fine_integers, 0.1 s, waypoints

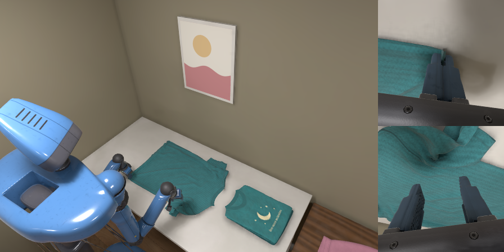R 408 -296 931, 37 7 -93, -47 87 -13, 50. L 466 165 825, 17 -2 -98, 13 99 0, 4. Base. Camera -319 -923 2286, 64 43 -64, 50 -86 -8
40764,-29628,93077,-7065,26626,-458,5010,46608,16474,82450,1905,29613,-171,405,0,0,0

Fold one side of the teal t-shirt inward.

40818,-29574,93088,-7038,26664,-474,5010,47164,18671,82370,1615,29610,-104,0,-1328,167,-457
